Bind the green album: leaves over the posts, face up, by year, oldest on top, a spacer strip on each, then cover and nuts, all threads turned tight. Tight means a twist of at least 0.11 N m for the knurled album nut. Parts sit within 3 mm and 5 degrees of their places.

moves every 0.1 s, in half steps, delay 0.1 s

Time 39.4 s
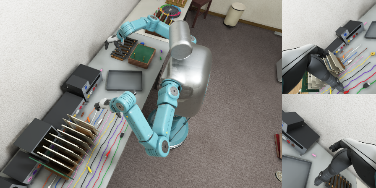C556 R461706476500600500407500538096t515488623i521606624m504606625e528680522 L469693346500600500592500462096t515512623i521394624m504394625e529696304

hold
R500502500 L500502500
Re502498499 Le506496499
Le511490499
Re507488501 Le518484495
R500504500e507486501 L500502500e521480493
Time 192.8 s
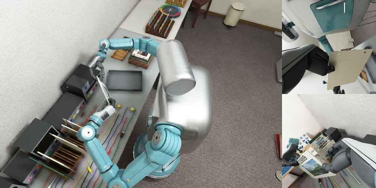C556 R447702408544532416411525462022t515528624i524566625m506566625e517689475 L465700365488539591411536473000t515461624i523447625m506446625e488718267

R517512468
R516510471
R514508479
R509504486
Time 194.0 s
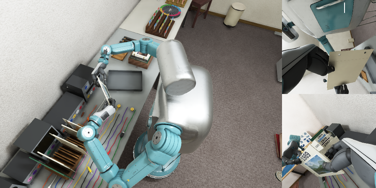C556 R451706400546530416412527461015t515532624i524561625m506562625e518692475 L465700365488539591411536473000t515461624i523447625m506446625e488718267

Rt500503500i500495500m500496500
Rt500504500i500494500m500496500
Ri500494500m500496500
Rt500504500m500496500
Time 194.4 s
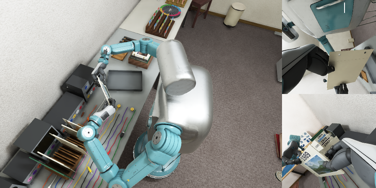C556 R451706400546530416412527461006t515535624i524555626m506558625e518692475 L465700365488539591411536473000t515461624i523447625m506446625e488718267

Rt500499500i500499499m500496500
Rm500496500
Rt500505499i499496499m500499500
Rt501513496i498493498m500498498
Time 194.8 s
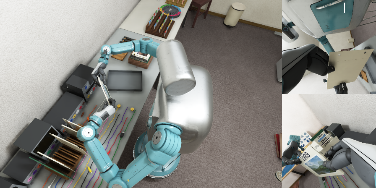C556 R451706400546530416412527461004t515535625i524553626m507553625e518692475 L465700365488539591411536473000t515461624i523447625m506446625e488718267

Rt502519494i497490497m499496497
Rt502519493i497490496m499494496
Ri497489496
Rt502517494
hold
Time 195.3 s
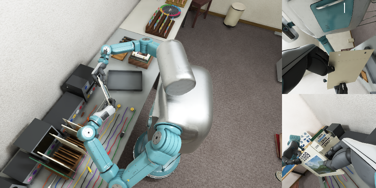C556 R451706400546530416412527461000t515538624i523552626m506553624e518692475 L465700365488539591411536473000t515461624i523447625m506445625e488718267

hold
Lt500492497i500504499m500505498
Lt501500500i500501500m500501500
Lt500501500i500499500m500499500
Lt500501500i500498500m500498500
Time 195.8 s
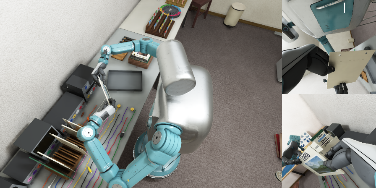C556 R451706400546530416412527461000t514537624i523552626m506553624e518692475 L465700365488539591411536473002t515463624i524446626m506445626e488718267

Lt500501500i500497500m500498500
Lt500502500i500497500m500497500
Lt500507500i500492500m500492499
Li500492500m500493499
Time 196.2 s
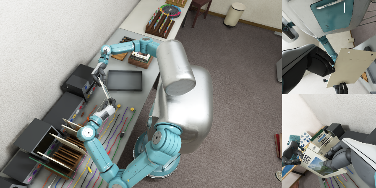C556 R451706400546530416412527461000t514537624i523552626m506553624e518692475 L465700365488539591411536473007t515465624i523443625m506442626e488718267

hold
hold
hold
Lm501500500
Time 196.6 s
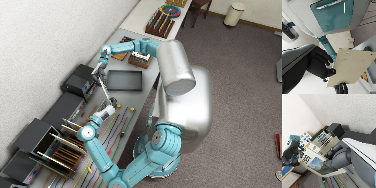C556 R451706400546530416412527461000t514537624i523552626m506553624e518692475 L465700365488539591411536473020t515470624i524436625m506436625e488718267

hold
hold
L501498493
Rm500495498 L502494483
